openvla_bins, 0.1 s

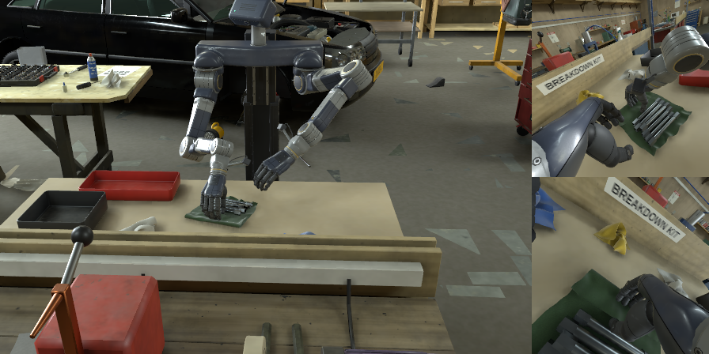R -163 130 1855, 7 94 33, -29 34 -89, 33, tips 15 23 124, 21 71 125, 4 71 125, -13 72 121, -27 74 109. L -10 18 1859, -37 77 52, 68 -16 72, 44, tips 15 -17 124, 21 -76 125, 4 -77 125, -13 -77 122, -27 -79 109. Base. Camera 1744, -1 -90 -43

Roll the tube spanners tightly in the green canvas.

128 128 127 128 128 128 62 128 128 128 128 128 128 128 128 128 128 128 128 128 128 128 128 128 128 128 128 128 118 128 128 128 128 128 128 128 128 128 128 128 128 128 128 128 128 128 128
